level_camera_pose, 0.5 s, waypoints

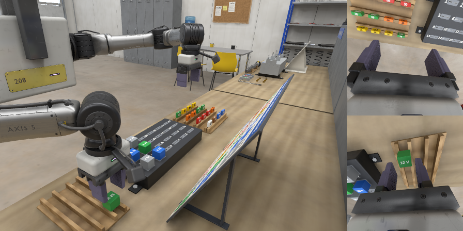R -130 335 360, 0 100 1, -53 1 -85, 40. L 66 215 826, 0 100 0, -55 0 -84, 94. Base. Camera 409, 1 41 91, 100 -3 0
R468584340500600501447501415040 L517554457500600500445500416094 B500500500

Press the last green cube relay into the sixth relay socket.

R468587340500600501447501415040
